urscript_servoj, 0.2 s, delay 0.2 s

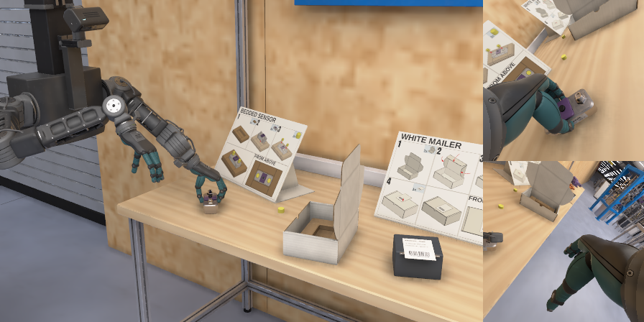R joints 79 37 -66 95 -127 85 -129, 638 -150 201, 0 0 -100, 100 0 0, 96, tips 15 -12 123, 21 106 124, 4 106 125, -13 107 122. L joints 54 10 -51 74 8 -100 78, 663 112 33, 0 0 -100, -75 -66 0, 45, tips 15 -17 124, 21 -77 125, 4 -77 125, -13 -77 121. Torso joints 280. Base. Camera 1861 -1225 758, -59 75 -31, 79 61 -2
servoj([1.3792, 0.6469, -1.1548, 1.6509, -2.2199, 1.4795, -2.2485]) # right
rq_move(0) # right
set_thumb([0.015, -0.012, 0.123]) # right
set_index([0.021, 0.106, 0.124]) # right
set_middle([0.004, 0.106, 0.125]) # right
set_ring([-0.013, 0.107, 0.122]) # right
servoj([0.9444, 0.1751, -0.8835, 1.2842, 0.1412, -1.7370, 1.3569]) # left
rq_move(137) # left
set_thumb([0.015, -0.017, 0.124]) # left
set_index([0.021, -0.077, 0.125]) # left
set_middle([0.004, -0.077, 0.125]) # left
set_ring([-0.013, -0.077, 0.121]) # left
set_torso([0.280])
set_base([0.000, 0.000, 0.0000])

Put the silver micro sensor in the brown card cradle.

servoj([1.3794, 0.6452, -1.1551, 1.6493, -2.2204, 1.4790, -2.2480]) # right
servoj([0.9553, 0.2111, -0.8588, 1.3909, 0.1713, -1.7958, 1.2975]) # left
rq_move(176) # left
set_thumb([0.016, -0.039, 0.120]) # left
set_index([0.020, -0.063, 0.123]) # left
set_middle([0.004, -0.069, 0.124]) # left
set_ring([-0.013, -0.073, 0.121]) # left
